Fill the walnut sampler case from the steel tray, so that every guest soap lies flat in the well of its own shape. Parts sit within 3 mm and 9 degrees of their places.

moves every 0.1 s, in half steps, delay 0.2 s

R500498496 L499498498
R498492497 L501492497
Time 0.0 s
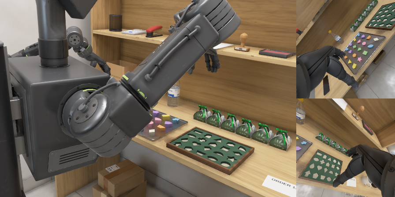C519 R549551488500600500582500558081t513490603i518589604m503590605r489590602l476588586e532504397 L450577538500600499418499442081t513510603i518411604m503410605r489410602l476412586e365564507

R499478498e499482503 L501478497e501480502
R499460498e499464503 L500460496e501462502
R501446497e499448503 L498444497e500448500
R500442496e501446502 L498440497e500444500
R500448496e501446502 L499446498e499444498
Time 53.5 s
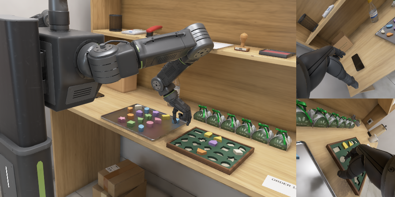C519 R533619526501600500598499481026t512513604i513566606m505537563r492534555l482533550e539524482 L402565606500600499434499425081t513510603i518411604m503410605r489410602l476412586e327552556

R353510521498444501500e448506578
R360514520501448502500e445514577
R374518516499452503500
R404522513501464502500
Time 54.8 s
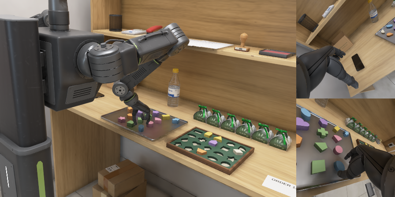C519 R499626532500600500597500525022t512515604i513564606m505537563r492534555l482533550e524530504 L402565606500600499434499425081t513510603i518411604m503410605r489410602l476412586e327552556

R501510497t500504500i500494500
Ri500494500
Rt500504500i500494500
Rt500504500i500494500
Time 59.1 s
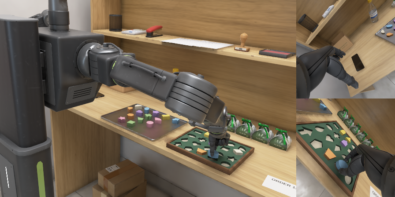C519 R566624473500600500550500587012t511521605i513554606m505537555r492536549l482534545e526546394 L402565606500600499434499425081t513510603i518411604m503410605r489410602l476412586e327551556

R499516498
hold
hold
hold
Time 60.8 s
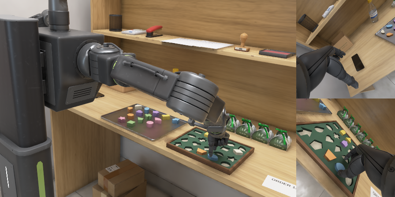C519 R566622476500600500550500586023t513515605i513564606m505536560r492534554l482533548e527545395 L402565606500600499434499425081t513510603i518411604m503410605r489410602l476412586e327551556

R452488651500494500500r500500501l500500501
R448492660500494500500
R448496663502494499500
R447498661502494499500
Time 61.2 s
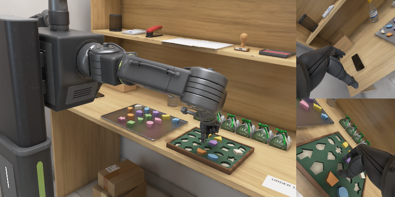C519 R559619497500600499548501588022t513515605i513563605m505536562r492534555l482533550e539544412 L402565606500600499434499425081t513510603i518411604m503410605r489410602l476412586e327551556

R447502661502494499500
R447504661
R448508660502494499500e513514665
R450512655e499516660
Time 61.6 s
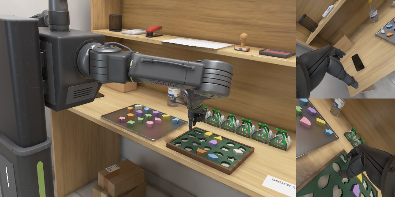C519 R550619527500600499545501590022t513515605i513563605m505536562r492534555l482533550e548545438 L402565606500600499434499425081t513510603i518411604m503410605r489410602l476412586e326551556

R455516640502494499500e488516645 Le505506504
R465520605
R478522570
R489518534
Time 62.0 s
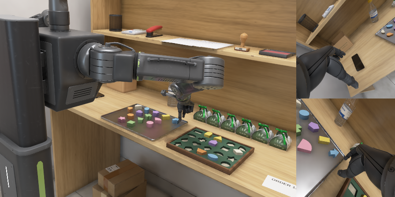C519 R543622549500600499542501591022t513515605i513563605m505536562r492534555l482533550e547547462 L402565606500600499434499425081t513510603i518411604m503410605r489410602l476412586e327552556

hold
hold
hold
hold
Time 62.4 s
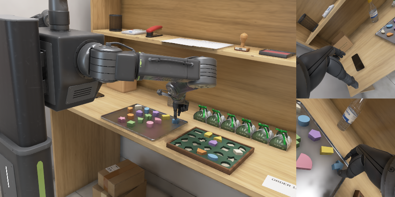C519 R541624556500600500542500591022t513515605i513563605m505536562r492534555l482533550e546549467 L402565606500600499434499425081t513510603i518411604m503410605r489410602l476412586e327552556

hold
hold
R502500496
hold
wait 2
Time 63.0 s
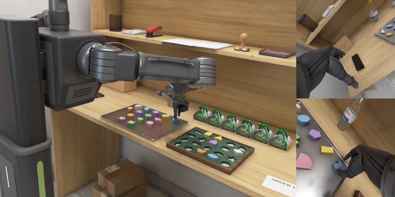C519 R542624556500600500542500591022t513515605i513563605m505536562r492534555l482533550e546550467 L402565606500600499434499425081t513510603i518411604m503410605r489410602l476412586e327552556

hold
R499512498t500506500i500495500
R499522498
R499526498t500505500i500495500
R501518497t500505500i500495500
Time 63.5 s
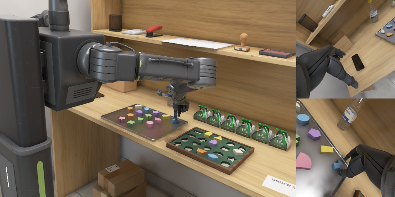C519 R542626556500600500542500591016t513519605i513560605m505536562r492534555l482533550e546551467 L402565606500600499434499425081t513510603i518411604m503410605r489410602l476412586e327552556

Rt500505500i500495500
Rt500505500i500495500
Rt500501500i500498500
Rt500505498i500494498r500500499
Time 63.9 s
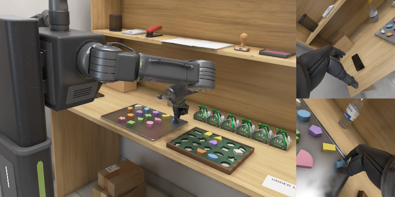C519 R542628556500600500542500591010t513524605i513556606m505536562r492534555l482533550e545552467 L402565606500600499434499425081t513510603i518411604m503410605r489410602l476412586e327552556

Rt500507498i501492498m500500498r500500497l501500498
R499498498t500508498i501492498m500500497
R499484498l501500498
R500468496500498500500m500500497r500500498l500500498
R499456487500496500500t501508498r500500498l500500498
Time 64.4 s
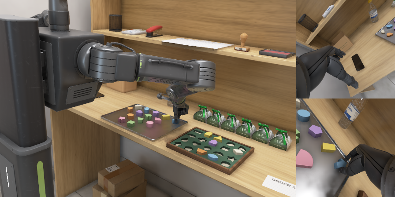C519 R542628556500600500542500591009t513524605i513554605m505536560r492534553l483533548e545552467 L402565606500600499434499425081t513510603i518411604m503410605r489410602l476412586e327552556

R498452469501490502500
R495456431501482502500m500500498r500501498l500501499e516464431
R495464395500472500500e517462396
R492474360500462500500e512462367
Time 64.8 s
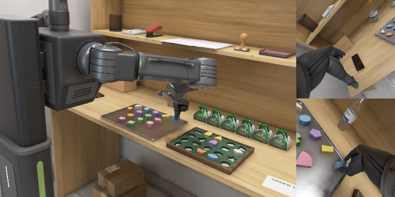C519 R541622553500600500539500592008t513524604i513555605m505536557r492534551l482533546e547548461 L402565606500600499434499425081t513510603i518411604m503410605r489410602l476412586e327552556

R491484342498456501500m500501499r499501499l500501499
R489492331499454503500
R488500332499454503500e470494333
R487506339499456503500e456510337
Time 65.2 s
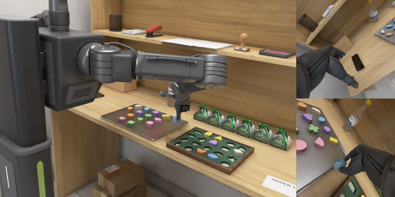C519 R540618531501600500519500598009t513524604i513555605m505537555r492535549l482534545e548542438 L402565606500600499434499425081t513510603i518411604m503410605r489410602l476412586e327553556

R488514353499460503500e447520358
R490522386498468501500e456516398
R495526422500478500500
R498522460
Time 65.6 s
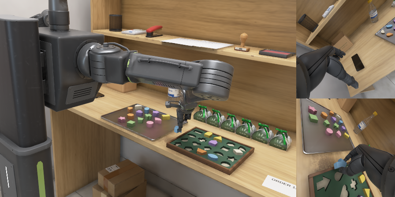C519 R538619504500600501493500600009t513524604i513555605m505537555r491535549l482535545e540544413 L402565606500600499434499425081t513510603i518411604m503410605r489410602l476412586e327552556

hold
R499504494498498501500
hold
hold
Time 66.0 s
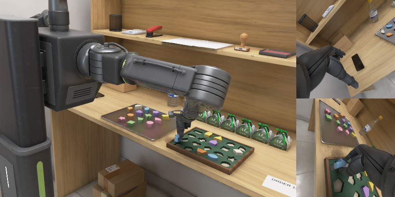C519 R538622499500600501488499599009t513524604i513555605m505537555r491535549l482535545e538545410 L402565606500600499434499425081t513510603i518411604m503410605r489410602l476412586e327552556

hold
R501504497501504502500
R501510497504504502500
R500516496
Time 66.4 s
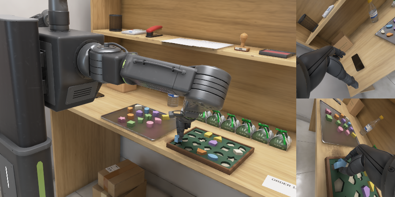C519 R538622499500600500488500599009t513524604i513555605m505537555r491535549l482535545e538545410 L402565606500600499434499425081t513510603i518411604m503410605r489410602l476412586e327552556

R498520497503502501500
R499522498
R499522498
hold
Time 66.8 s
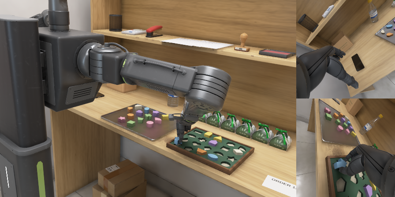C519 R538626498499600502490498599009t513524604i513555605m505537555r491535549l482535545e539545410 L402565606500600499434499425081t513510603i518411604m503410605r489410602l476412586e327552556

R499506498
hold
hold
hold
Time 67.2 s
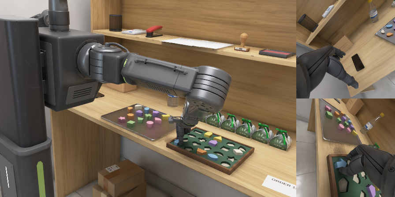C519 R538627498499600502490498599009t513524604i513555605m505537555r491535549l482535545e539546411 L402565606500600499434499425081t513510603i518411604m503410605r489410602l476412586e327552556

hold
hold
R498500501
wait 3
Rt501506499i501494499
R499500498t500502500i500498500
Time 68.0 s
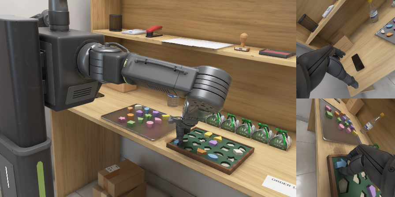C519 R538627499499600502490498599009t513524604i513555605m505537555r491535549l482535545e539546412 L402565606500600499434499425081t513510603i518411604m503410605r489410602l476412586e327552556

Rt500499500i500501500
Rt500499500
R499500498t500498500i500502500
R499498498t500498500i500502500
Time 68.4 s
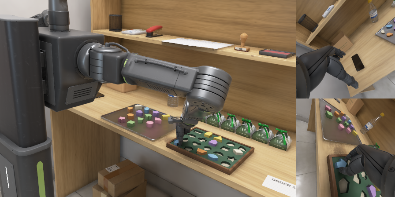C519 R538628499499600502490498599011t513523605i513556606m505537555r491535549l482535545e539546412 L402565606500600499434499425081t513510603i518411604m503410605r489410602l476412586e327552556

R499486498497500499500t500494500i500505500m500500501r500500501l500500501
R498472501496500498500t500489500i500510500m500499504r500499503
R493462508496502498500t500489500i500511500m500500505r500499504
R482460522m500500505r500499504l501498503
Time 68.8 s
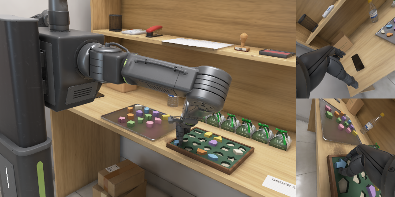C519 R538626499499600501490499599020t512517605i513562606m505537557r491535550l482535545e539545411 L402565606500600499434499425081t513510603i518411604m503410605r489410602l476412586e327552556

R464464550500504500500r500499503
R446472579500506500500m500500502r500500502l500499503
R431482606500510500500
R419488620500512500500r500500501
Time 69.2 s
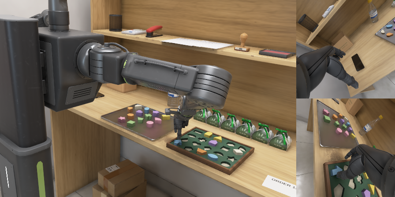C519 R533620505500600500492500600031t512510605i513569606m505537561r491534555l482533548e541545415 L402565606500600499434499425081t513510603i518411604m503410605r489410602l476412586e327552556

R414496627502512499500l501500501
R412502628502512499500
R416510624503512501500
R424514612503512501500
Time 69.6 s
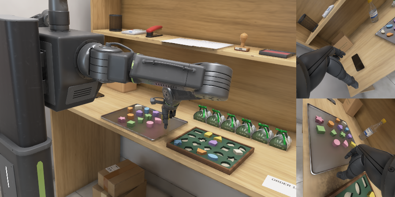C519 R520619526500600499498501600031t512509605i513569606m505537562r491534556l482533550e548548438 L402565606500600499434499425081t513510603i518411604m503410605r489410602l476412586e327552556

R440524585
R460528555502506499500
R479524528
hold
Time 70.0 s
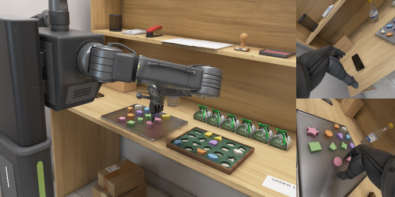C519 R510623542500600499504501600031t512509605i513569606m505537562r491534556l482533550e547555457 L402565606500600499434499425081t513510603i518411604m503410605r489410602l476412586e327552556

R498506501
hold
hold
hold
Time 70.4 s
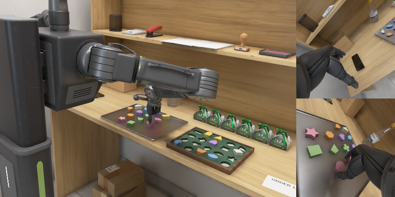C519 R509624543500600499504501600031t512509605i513569606m505537562r491534556l482533550e546557459 L402565606500600499434499425081t513510603i518411604m503410605r489410602l476412586e327552556

hold
hold
R501498497
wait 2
R501512497t500504500i500496500
R501522497
R501526497t500505500i500496500
R499518498t500504500i500495500
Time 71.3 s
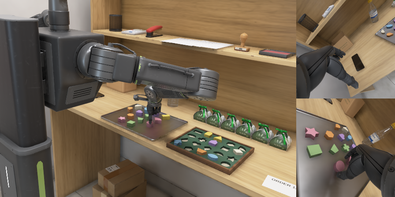C519 R509625543500600499504501600028t512511605i513567606m505537562r491534556l482533550e546558459 L402565606500600499434499425081t513510603i518411604m503410605r489410602l476412586e327552556

R501510497t500504500i500494500
Rt500504500i500493500
Rt500505500i500493500
Rt500502500i500498500
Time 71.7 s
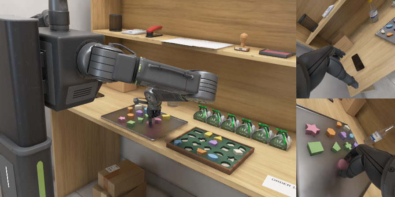C519 R509628543500600499504501600020t513516605i513561606m505537562r491534556l482533550e546560459 L402565606500600499434499425081t513510603i518411604m503410605r489410602l476412586e327552556

Rt500505499i500494498r500500499
R499496498t501507498i501491497m500500497r500500497l500500498
R499484498i501492498e504486500
R501468497t501509499i501492499l500500498e506476499
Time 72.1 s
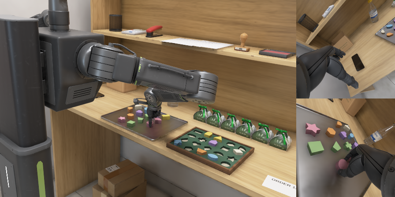C519 R509629543500600499504501600018t513517605i513558605m505537561r492534555l482533549e546560459 L402565606500600499434499425081t513510603i518411604m503410605r489410602l476412586e327552556

R507456489t500509499m500500497r500500498l500500498e509466488
R518452478r500500498
R540460452
R561470426m500500498r500501498l500501498
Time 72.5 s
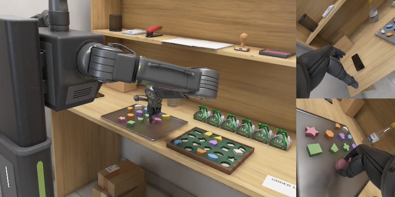C519 R510623542500600500504500600018t513517605i513558606m505537557r492533552l482533547e547555458 L402565606500600499434499425081t513510603i518411604m503410605r489410602l476412586e327552556

R583480403
R594486389500498500500
R599488382
R600492381i501491498r500501499
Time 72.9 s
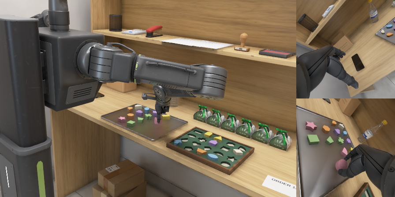C519 R522619529500600500504500600018t512517605i513558606m505537555r492534550l482534545e548550439 L402565606500600499434499425081t513510603i518411604m503410605r489410602l476412586e327552556

R600494381
R602496380
R603498382
R603500382500498500500
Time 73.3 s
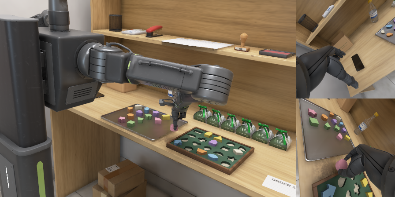C519 R538618509500600500503500600018t512517605i513558606m505537555r492535549l482534545e542546417 L402565606500600499434499425081t513510603i518411604m503410605r489410602l476412586e327552556

R601502383
R600504381
R600506381
R599508382
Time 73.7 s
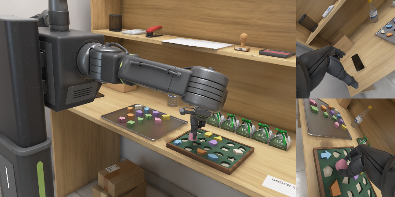C519 R555618490500600500503500600018t512517605i513558606m505537555r492535549l482534545e533544402 L402565606500600499434499425081t513510603i518411604m503410605r489410602l476412586e327552556

R595510388500498500500e476502474
R587512398e485504486
R566514421e493506495
R544516448
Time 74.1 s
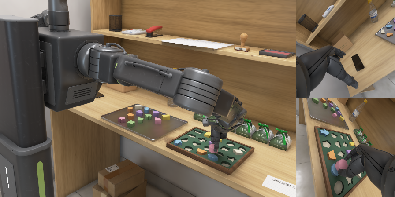C519 R571620471500600500502500600018t512517605i513558606m505537555r492535549l482534545e529544397 L402565606500600499434499425081t513510603i518411604m503410605r489410602l476412586e327552556

R522514474
R509508488
hold
hold
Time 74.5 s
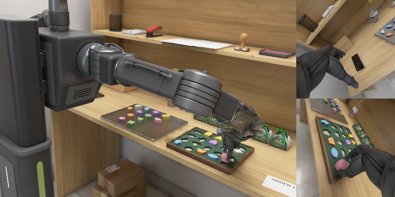C519 R576622464500600500502500600018t512517605i513558606m505537555r492535549l482534545e529545397 L402565606500600499434499425081t513510603i518411604m503410605r489410602l476412586e327552556

hold
hold
hold
R496498500
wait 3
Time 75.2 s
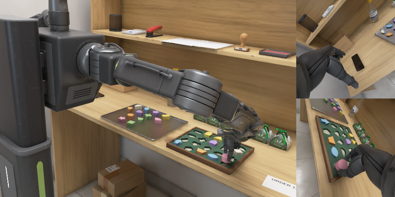C519 R576622464500600500502500600018t512517605i513558606m505537555r492535549l482534545e529545397 L402565606500600499434499425081t513510603i518411604m503410605r489410602l476412586e327552556

hold
R500504500
R503510501498500501500
R503516501
R502520499
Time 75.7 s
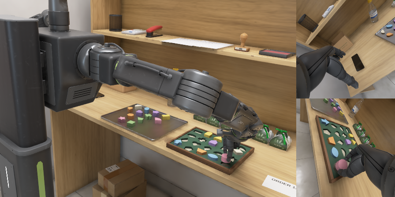C519 R576623464500600500502500600018t512517605i513558606m505537555r492535549l482534545e530545398 L402565606500600499434499425081t513510603i518411604m503410605r489410602l476412586e327552556

R500520500
R499520498
R497514499
hold
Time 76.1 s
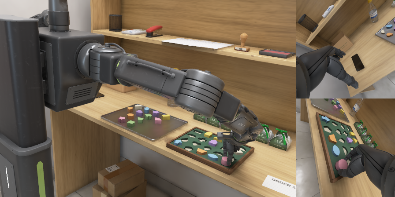C519 R577627464499600499502501600018t512517605i513558606m505537555r492535549l482534545e531545400 L402565606500600499434499425081t513510603i518411604m503410605r489410602l476412586e327552556

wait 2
R499500498t501506499i501494499
Rt500502500i500498500
R499502498t500499500i500501500
Rt500499500i500501500
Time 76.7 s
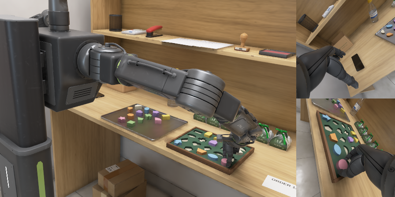C519 R576627464499600499502501600018t513517605i513559606m505537555r492535549l482534545e531545400 L402565606500600499434499425081t513510603i518411604m503410605r489410602l476412586e327552556

Rt500498500i500502500
R498496501t500498500i500502500
R498484501t500495500i500507500m500500501r500500501l500500501
R498472501502500499500i500509499m500500504r500499503
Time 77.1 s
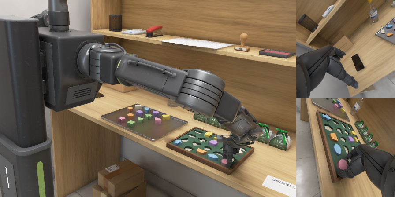C519 R576628464499600499502501600021t512515605i513560606m505537555r492535549l482534545e532545400 L402565606500600499434499425081t513510603i518411604m503410605r489410602l476412586e327552556

R492462507i500505500m500500505r500499504l500500501
R482460522502502499500t500499500i500502500m500500505r500499504l500500501
R462466551l500500501
R445474582500506500500i500499500r500500502l500500501
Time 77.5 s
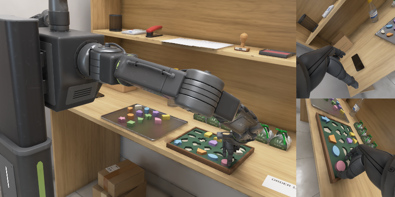C519 R576623466500600500502500600029t512511605i512568606m505537560r492534553l482534546e530545398 L402565606500600499434499425081t513510603i518411604m503410605r489410602l476412586e327552556

R427482606500506500500m500500501l500500501
R416488624500508500500r500500501l500500501
R411490631502508499500l500500501
R408494633503508501500l500500501e547502567
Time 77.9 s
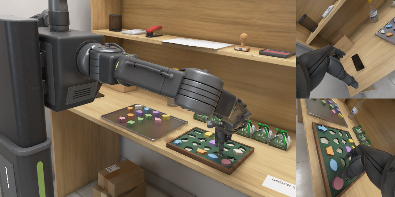C519 R566619481500600499505501600029t512511605i512567606m505537562r492534555l481534547e532544401 L402565606500600499434499425081t513510603i518411604m503410605r489410602l476412586e327552556

R408494633503508501500l501499503e551498582
R409496632503508501500
R409500632502508499500l500500501
R409502632502508499500
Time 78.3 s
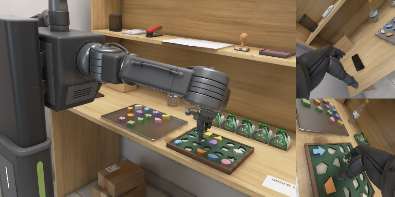C519 R551619503500600499509501600029t512511605i512567606m505537562r492534555l482533550e540544413 L402565606500600499434499425081t513510603i518411604m503410605r489410602l476412586e327552556

R409504632502510499500
R409506632503510501500l501500500e528522643
R409508632503510501500e517528647
R411510631503508501500
